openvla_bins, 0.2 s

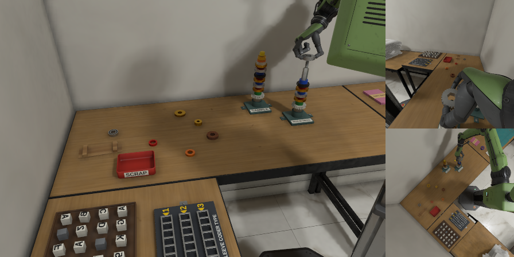R 446 -267 1156, 9 100 4, -99 9 -9, 28, tips 17 17 111, 16 77 112, 6 45 63, -10 43 55. Base. Camera 704, -2 -83 -56

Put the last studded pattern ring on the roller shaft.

129 141 136 128 128 128 37 128 128 128 128 128 128 128 128 128 128 128 128 128 128 128
